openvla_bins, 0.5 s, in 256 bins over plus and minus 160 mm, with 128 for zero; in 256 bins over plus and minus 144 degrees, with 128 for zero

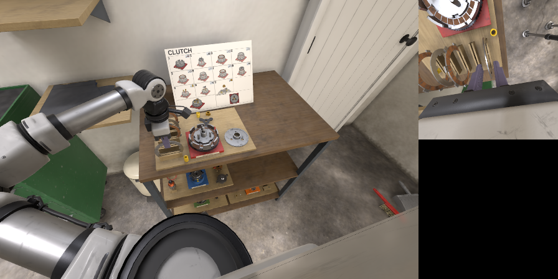R -152 7 593, 0 64 77, 25 75 -62, 24. Camera 582, 0 -64 -77

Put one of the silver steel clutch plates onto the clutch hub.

128 128 128 128 128 128 0
